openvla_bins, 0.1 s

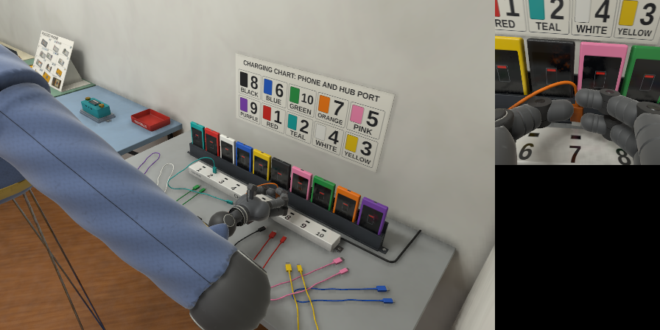R 100 93 1191, 64 -28 71, 76 36 -54, 5, tips 0 -16 158, 15 7 161, -15 15 160. Base. Camera 1661, 1 -84 -54

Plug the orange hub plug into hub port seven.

128 129 129 127 127 127 0 128 128 128 128 128 128 128 128 128 128 128 128
